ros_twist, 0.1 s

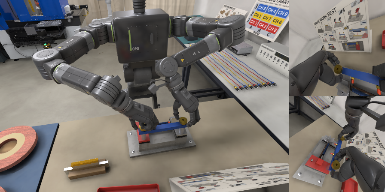R 499 -78 161, -1 -1 -100, 9 100 -1, 38, tips 15 20 124, 24 73 125, 6 73 125, -10 40 66, -21 39 60. L 499 85 162, 0 1 -100, -76 -65 0, 37, tips 15 -21 124, 24 -73 125, 6 -73 125, -10 -40 66, -22 -39 59. Base. Camera 895 -127 638, -77 11 -63, 17 98 -3

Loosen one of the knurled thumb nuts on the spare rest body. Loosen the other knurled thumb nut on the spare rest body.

right_twist: {linear: {x: 0.005, y: 0.006, z: -0.006}, angular: {x: -0.02, y: -0.06, z: -1.41}}
right_gripper: {position: 0.038}
right_thumb: {thumb_x: 0.000, thumb_y: 0.000, thumb_z: 0.000}
right_index: {index_x: 0.000, index_y: 0.000, index_z: 0.000}
right_middle: {middle_x: 0.000, middle_y: 0.000, middle_z: 0.000}
right_ring: {ring_x: 0.000, ring_y: 0.000, ring_z: 0.000}
right_little: {little_x: 0.000, little_y: 0.000, little_z: 0.000}
left_twist: {linear: {x: 0.005, y: 0.003, z: 0.003}, angular: {x: 0.01, y: -0.01, z: -1.47}}
left_gripper: {position: 0.037}
left_thumb: {thumb_x: 0.000, thumb_y: 0.000, thumb_z: 0.000}
left_index: {index_x: 0.000, index_y: 0.000, index_z: 0.000}
left_middle: {middle_x: 0.000, middle_y: 0.000, middle_z: 0.000}
left_ring: {ring_x: 0.000, ring_y: 0.000, ring_z: 0.000}
left_little: {little_x: 0.000, little_y: 0.000, little_z: 0.000}
cmd_vel: {linear: {x: 0.000, y: 0.000}, angular: {z: 0.00}}
